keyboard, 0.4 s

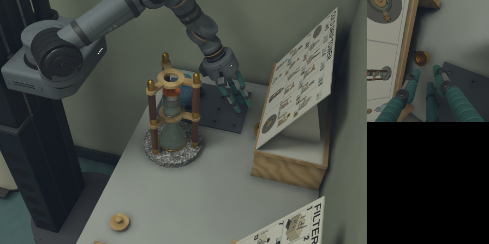R 194 962 1023, 47 87 -14, -69 26 -67, 32. Camera 1852, 0 72 70, 100 0 0

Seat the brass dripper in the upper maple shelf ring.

> d26 f48 s10 k1 q2
